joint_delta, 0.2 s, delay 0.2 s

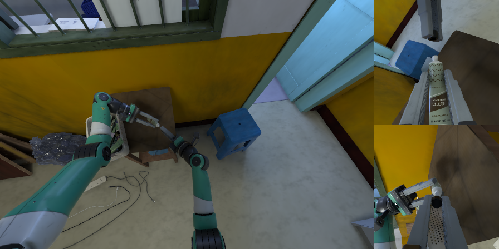R joints -34 30 62 63 -46 -156, 403 259 107, 23 93 -30, -12 -28 -95, 16. L joints 42 41 56 -128 109 -136, 417 333 88, 31 -73 -61, -87 5 -50, 24. Torso joints 173. Base. Camera 253 32 670, 38 23 -90, 52 -85 0

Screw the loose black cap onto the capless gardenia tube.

R491519456519519473493 L500500500500500500493 B500500500
